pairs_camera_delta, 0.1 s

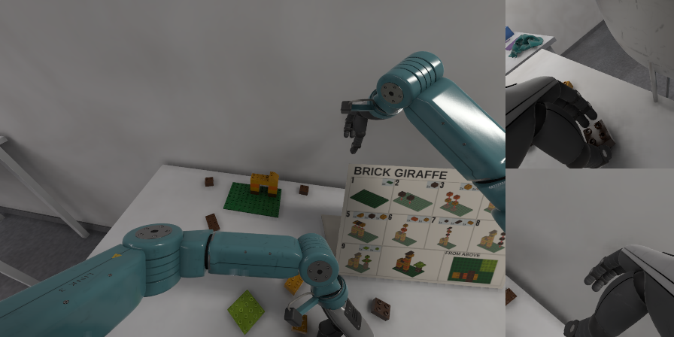R 267 -76 545, 3 73 68, 17 -68 72, 56, tips 15 11 124, 21 82 126, 4 82 125. L 171 369 407, -12 86 49, -87 -33 37, 39, tips 15 -20 124, 21 -75 126, 4 -74 126. Base. Head 2 42. Camera 574, 0 -74 -67

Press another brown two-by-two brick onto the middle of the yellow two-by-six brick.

R: position x=+0 y=+0 z=+0 thumb thumb_x=+0 thumb_y=+0 thumb_z=+0 index index_x=+0 index_y=+0 index_z=+0 middle middle_x=+0 middle_y=+0 middle_z=+0 | L: position x=+0 y=+4 z=+4 rotation rx=+0.1 ry=+0.0 rz=-0.1 grip=-26 thumb thumb_x=+0 thumb_y=-9 thumb_z=+0 index index_x=+0 index_y=+13 index_z=+0 middle middle_x=+0 middle_y=+12 middle_z=+0 | base forward=+0 left=+0 turn_left=+0.0 | head pan=+0.1 tilt=+0.0
